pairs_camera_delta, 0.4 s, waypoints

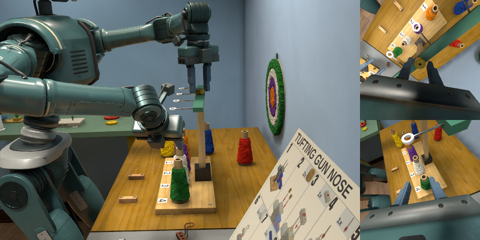R -29 61 952, 21 45 87, 97 2 -25, 48. L 57 -93 1097, 5 97 26, 86 -17 48, 37. Base. Camera 494, -5 -97 -26

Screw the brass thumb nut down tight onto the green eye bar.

R: position x=+0 y=+0 z=+1 | L: position x=+0 y=-1 z=+0 rotation rx=-1.9 ry=-38.8 rz=-10.3 | base forward=+0 left=+0 turn_left=+0.0
